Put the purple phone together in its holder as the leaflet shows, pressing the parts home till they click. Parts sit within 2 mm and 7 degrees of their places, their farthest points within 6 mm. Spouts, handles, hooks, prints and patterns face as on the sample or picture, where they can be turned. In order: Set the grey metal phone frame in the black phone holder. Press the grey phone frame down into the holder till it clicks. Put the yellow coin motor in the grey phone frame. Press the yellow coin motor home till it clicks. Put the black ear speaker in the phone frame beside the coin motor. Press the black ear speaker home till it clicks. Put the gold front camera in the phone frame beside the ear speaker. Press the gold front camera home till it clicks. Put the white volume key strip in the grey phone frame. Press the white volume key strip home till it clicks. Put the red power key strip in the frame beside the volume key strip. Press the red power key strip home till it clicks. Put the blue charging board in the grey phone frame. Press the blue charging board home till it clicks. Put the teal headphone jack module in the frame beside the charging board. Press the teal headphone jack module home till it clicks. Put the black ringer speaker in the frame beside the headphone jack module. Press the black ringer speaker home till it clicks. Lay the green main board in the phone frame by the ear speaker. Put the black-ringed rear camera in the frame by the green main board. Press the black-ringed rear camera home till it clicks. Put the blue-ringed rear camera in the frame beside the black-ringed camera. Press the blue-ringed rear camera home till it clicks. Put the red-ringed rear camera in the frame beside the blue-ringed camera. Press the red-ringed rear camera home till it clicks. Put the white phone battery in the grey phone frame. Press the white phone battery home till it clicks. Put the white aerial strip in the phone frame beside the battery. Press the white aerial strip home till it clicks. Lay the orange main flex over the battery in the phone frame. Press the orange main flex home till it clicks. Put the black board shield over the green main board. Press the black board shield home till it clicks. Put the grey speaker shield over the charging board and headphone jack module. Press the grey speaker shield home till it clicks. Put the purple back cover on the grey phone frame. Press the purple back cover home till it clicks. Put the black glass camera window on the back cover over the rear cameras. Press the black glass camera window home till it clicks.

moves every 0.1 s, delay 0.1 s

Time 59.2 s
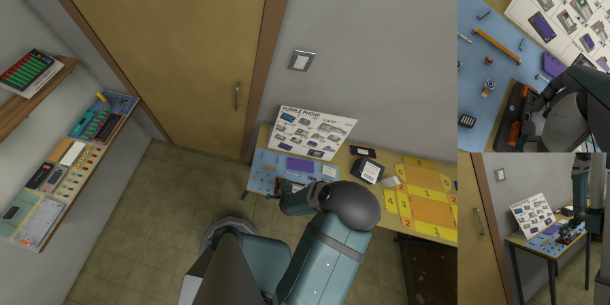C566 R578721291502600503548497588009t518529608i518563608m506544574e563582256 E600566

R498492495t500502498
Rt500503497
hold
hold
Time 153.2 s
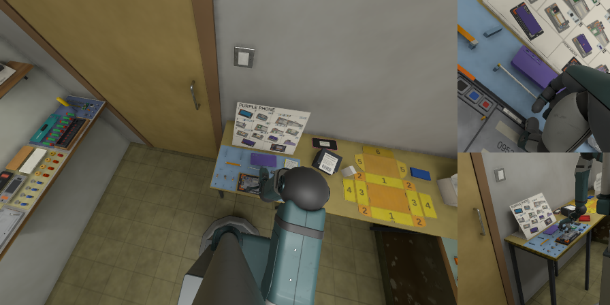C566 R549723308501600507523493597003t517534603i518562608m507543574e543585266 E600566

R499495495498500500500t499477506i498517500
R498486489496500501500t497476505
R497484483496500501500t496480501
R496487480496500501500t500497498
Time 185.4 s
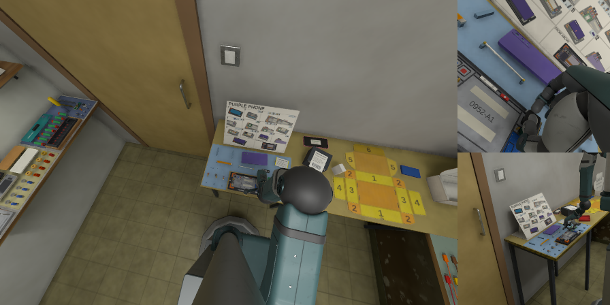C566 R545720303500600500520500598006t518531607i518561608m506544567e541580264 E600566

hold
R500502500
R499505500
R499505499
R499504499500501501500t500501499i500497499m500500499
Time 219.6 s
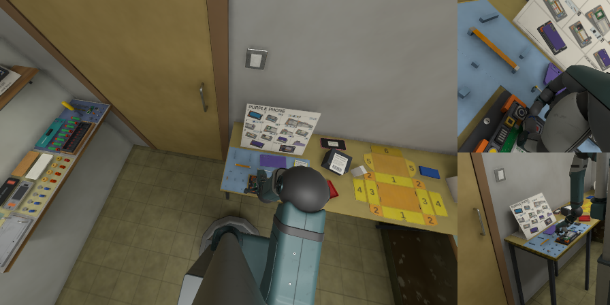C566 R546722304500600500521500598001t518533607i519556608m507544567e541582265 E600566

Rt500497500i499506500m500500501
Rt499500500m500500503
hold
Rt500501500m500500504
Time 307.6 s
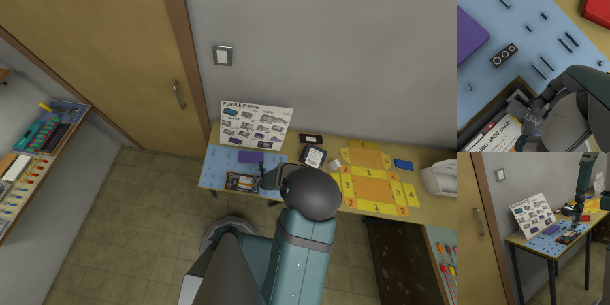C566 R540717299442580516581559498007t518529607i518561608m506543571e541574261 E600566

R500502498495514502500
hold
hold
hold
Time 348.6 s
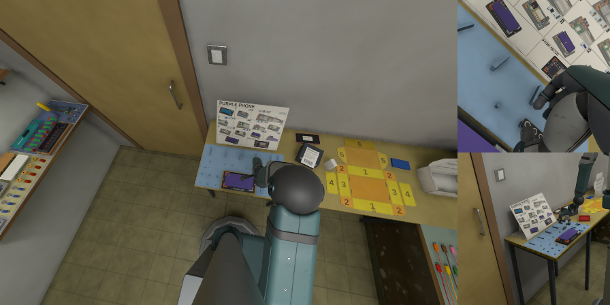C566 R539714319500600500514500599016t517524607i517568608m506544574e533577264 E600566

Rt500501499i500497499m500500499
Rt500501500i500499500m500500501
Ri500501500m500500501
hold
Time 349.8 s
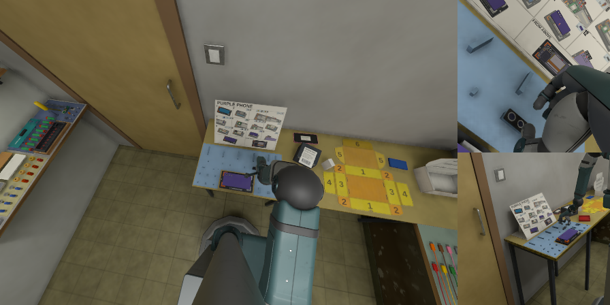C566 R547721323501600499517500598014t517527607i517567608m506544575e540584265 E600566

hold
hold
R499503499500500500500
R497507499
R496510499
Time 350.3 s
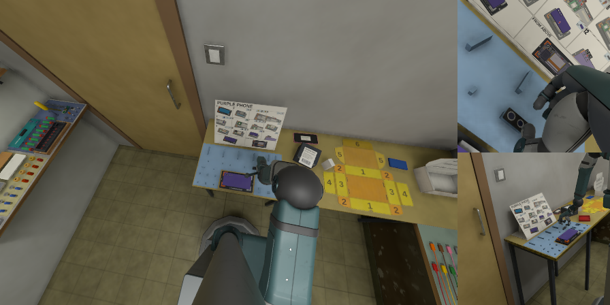C566 R547721323501600500517500598014t517527607i517567608m506544575e540585266 E600566

R497512499
R498509500
R499505500
R500502500
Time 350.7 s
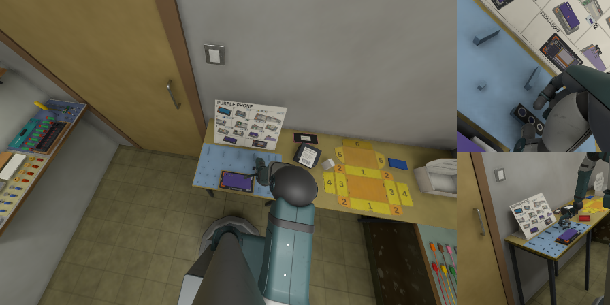C566 R546726323500600500517500599014t517527607i517567608m506544575e539589267 E600566

hold
hold
Rt500505500i500495500
R499500499500500500500
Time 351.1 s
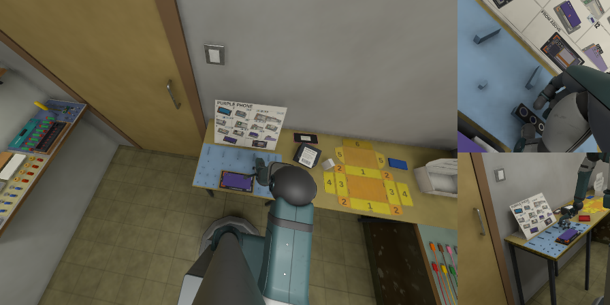C566 R546726323501600500517500599013t517527607i517567608m506544575e540590267 E600566

Ri500495500
Ri501495500
Ri501495500
Rt501502500i501495500
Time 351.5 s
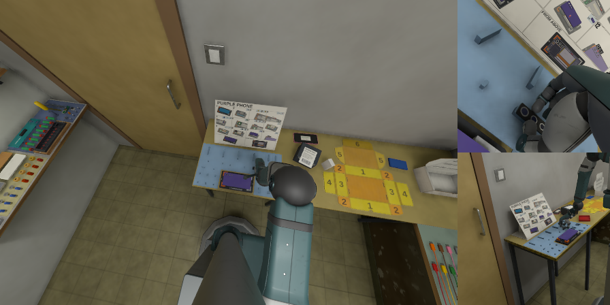C566 R545727323500600500517500599005t517532607i518561608m506543575e539590267 E600566

Rt501500500i500499500
R500500500t500501499i500498499m500500498
R500499500t500501498m500500497
R500497500t500503499i500497499m500500497
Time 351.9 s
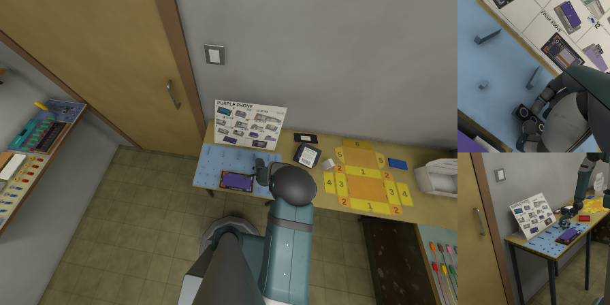C566 R545726323500600500517500599005t518531607i518559608m506544574e539590267 E600566

R500493499t500502499m500500497
R499486495m500500497
R499480490m500500497
R498482483
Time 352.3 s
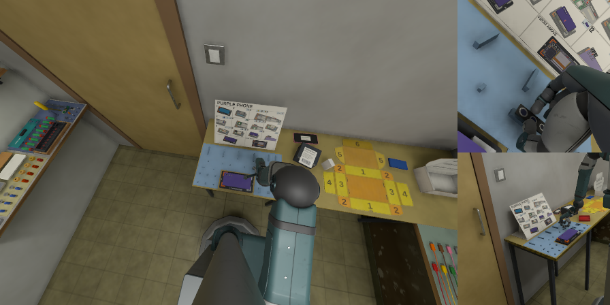C566 R545722321500600500517500599004t518532607i518559609m506544570e539587266 E600566

R497487481
R497494487
hold
R500500500
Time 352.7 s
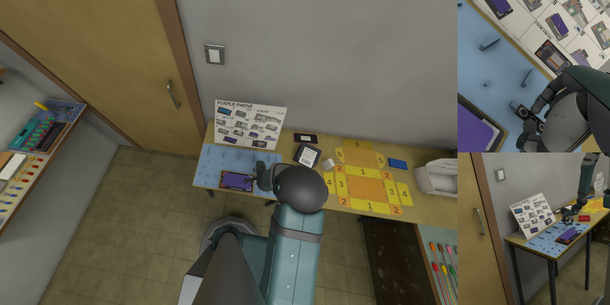C566 R544718315501600500517500599004t518532607i518559609m506544568e539580264 E600566

hold
B499500500
B490500500
B475500500
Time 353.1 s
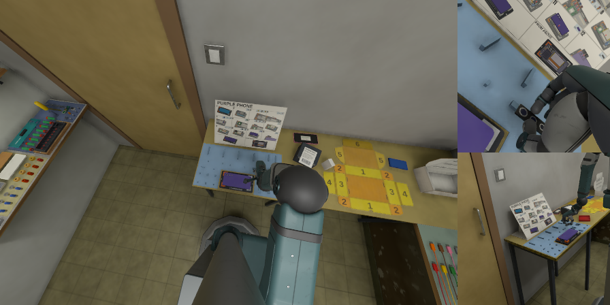C566 R544718315500600500517500599004t518532607i518559609m506544568e539580264 E600566

B462500500
Rt499501499i501496498 B458500500
B464500500
B479500500
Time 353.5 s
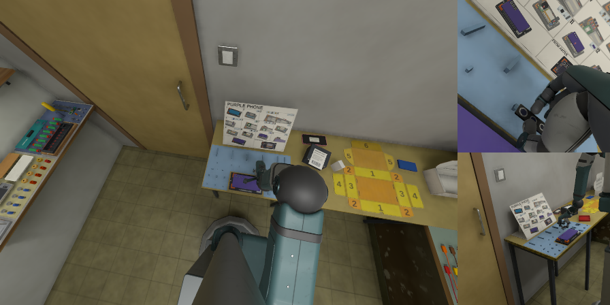C566 R545717315501600500517500599004t518532607i518559609m506544568e542580263 E600566

hold
hold
hold
hold
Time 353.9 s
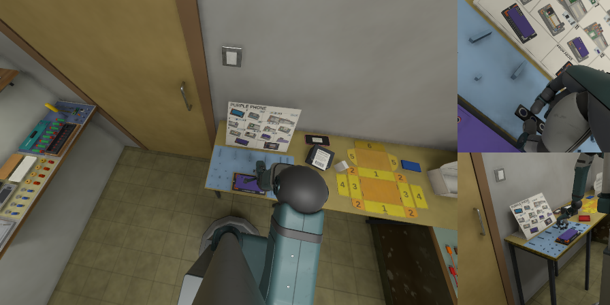C566 R544718315500600500517500599004t518532607i518559609m506544568e538580264 E600566

hold
hold
R499500499
R490500496500500501500
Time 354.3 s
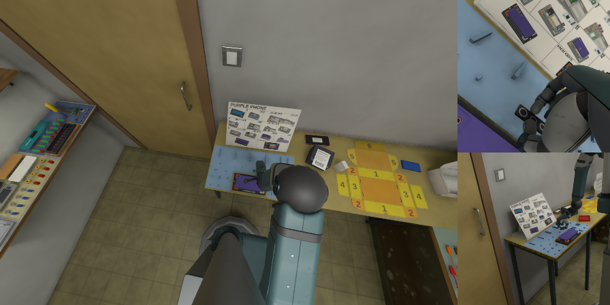C566 R544718315500600500517500599004t518532607i518559609m506544568e539580264 E600566

R480500493501499502500
R472500490501498503500
R467500488501498504500
R467500489501498504500
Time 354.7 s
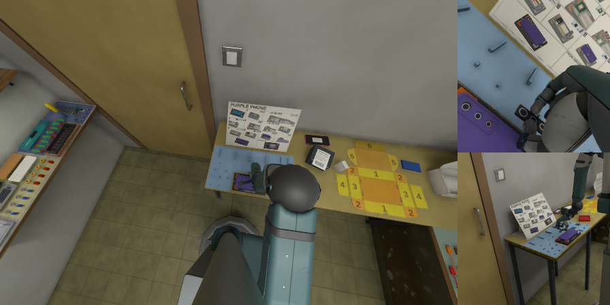C566 R535718312497600501515500599004t518532607i518559609m506544568e535579264 E600566

R470501490500498503500
R476502492500498503500
R481502494
R489501496
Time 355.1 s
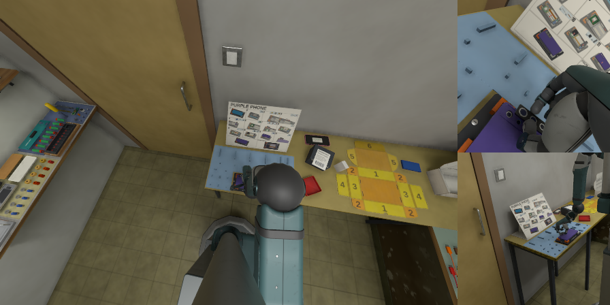C566 R524718308493600501513500599004t518532607i518559609m506544568e528579265 E600566

R496500499500500501500
R499500500
hold
hold
R499503500
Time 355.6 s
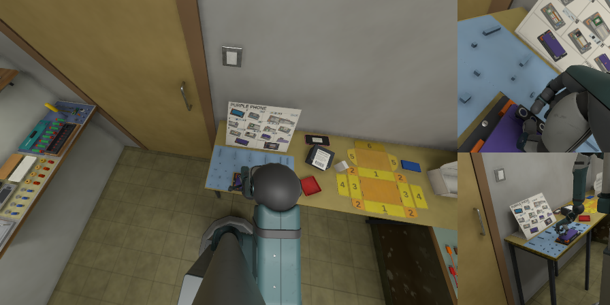C566 R522718308492600501513500599004t518532607i518559609m506544568e526579265 E600566

R499505500
R499505500500501501500
R500505500i501497498
Rt500501500i500499500
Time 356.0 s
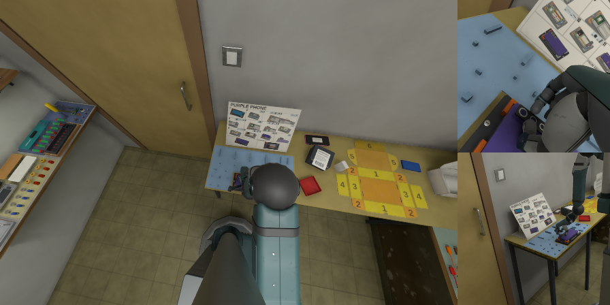C566 R522720308491600501513500599004t518532607i518559609m506544568e526581266 E600566

Rt500499500i500501500
Rt500496501i499504500
Rt500494501i499506500
Rt500496500i499507500m500500503
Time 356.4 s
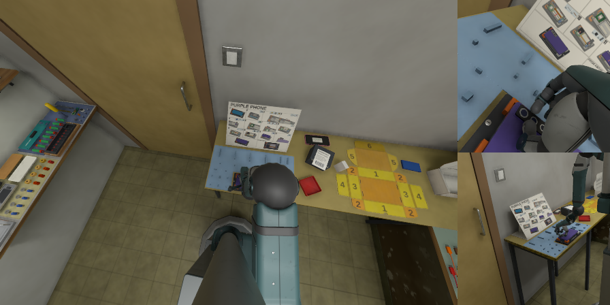C566 R522721308491600501514500599006t517531607i518560609m506544568e526581266 E600566

Rt500499499m500500504
Ri500502499m500500504
Ri500500499m500500503
R500498499
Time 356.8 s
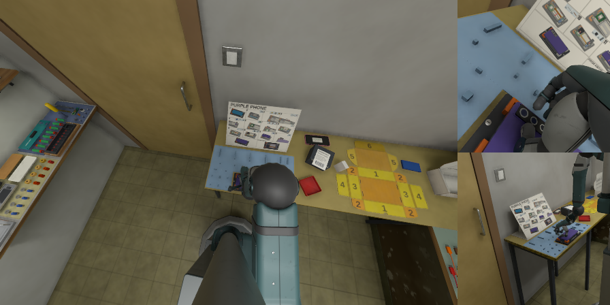C566 R522721308491600501514500599013t518527607i517567608m506543572e526581266 E600566

R500496500
R500495504502497497500
R499496508504493495500
R499498511504491493500
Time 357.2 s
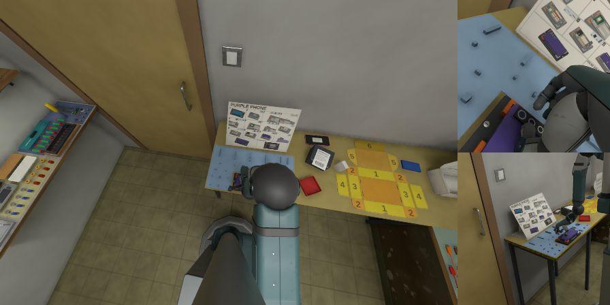C566 R522720308492600502512499599013t518527607i517567608m506543574e526580266 E600566

R499499510503492494500
R500499506502495496500
R500500502
R500500500501500500500
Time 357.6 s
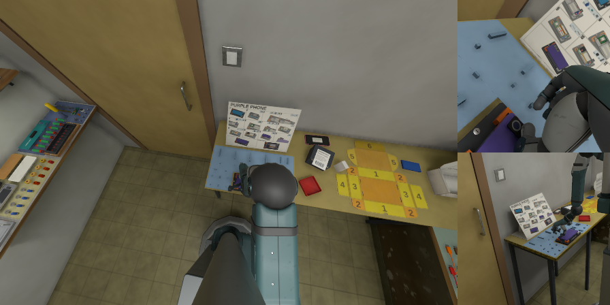C566 R522719312500600506501494600013t518527607i517567608m506543574e525581266 E600566

hold
hold
R500502499
R500503499
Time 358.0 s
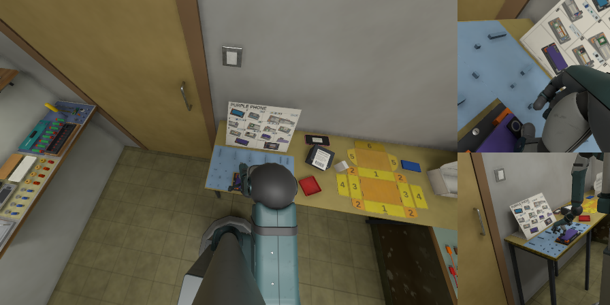C566 R522719313500600507501493600013t518527607i517567608m506543574e525581266 E600566

R500505500
R500507499
R500507498
R500508498
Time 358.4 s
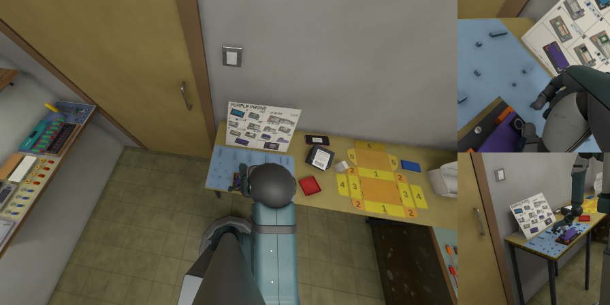C566 R522720313500600507501493600012t517528606i517567608m506543574e525583267 E600566

R500508499
Rt500497503
hold
Rt500496504
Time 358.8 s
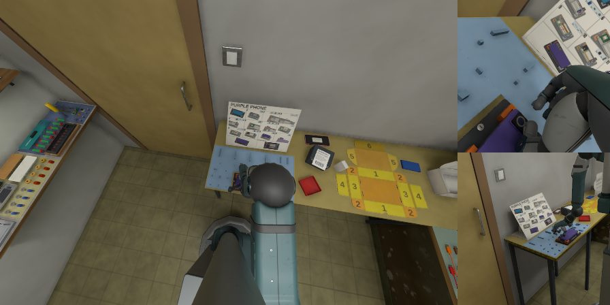C566 R522721312500600507501493600010t517530603i517567608m506543574e525584267 E600566

R500507500
R500509500t500495505
R500511499
Rt500495506
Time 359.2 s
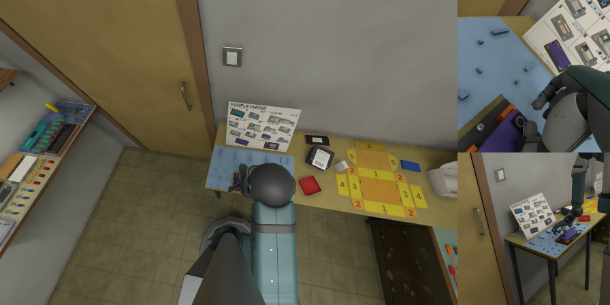C566 R522721313500600507501493600011t518529603i517567608m506543574e526584268 E600566

Rt499494507
Rt499493507
Rt499493507
R499509499t498485507i499506500
R499499498499500500500t496479507i499511500
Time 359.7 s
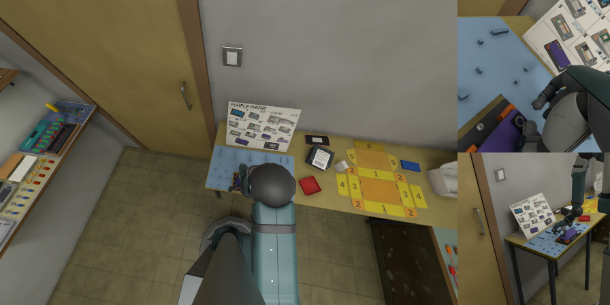C566 R522721313500600507501493600011t518529604i517567608m506543574e526584268 E600566

R499487495t495476506
R498474487499500500500t496481502
R496464479498499500500t500497498
R495468473497499500500t502507497
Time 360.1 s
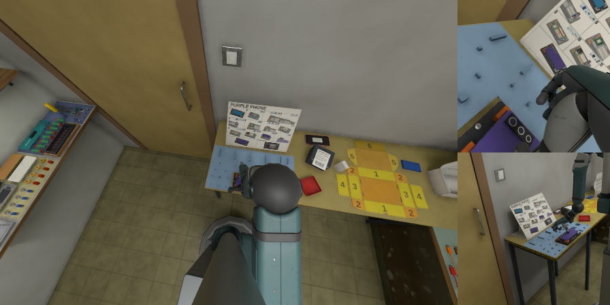C566 R521713308500600504501496600040t513506610i516578608m506543574e525577264 E600566

R494477472497499500500t503510497
R495486474498499500500
R496491478498499500500
R497496487
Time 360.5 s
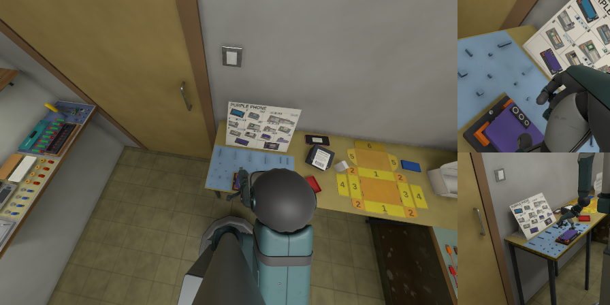C566 R519704297500600501499499600030t516516607i516578608m506543574e524565257 E600566

hold
hold
R500500500
hold
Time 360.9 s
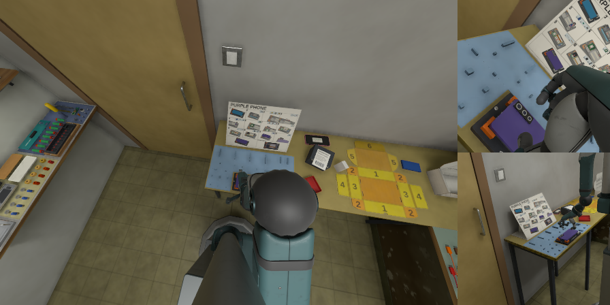C566 R519703295500600500499500600029t516516607i516578608m506543574e524563256 E600566

hold
hold
hold
hold
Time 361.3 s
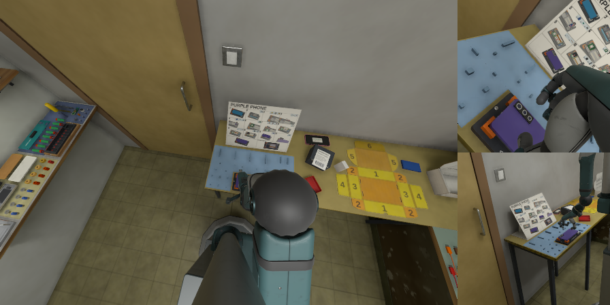C566 R519703295500600500499500600029t516516607i516578608m506543574e524563256 E600566

hold
hold
hold
hold
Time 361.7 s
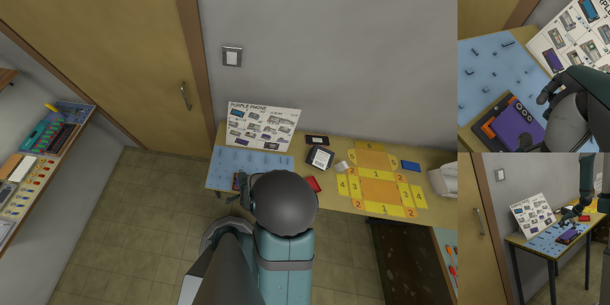C566 R519703295500600500499500600029t516516607i516578608m506543574e524563256 E600566

done
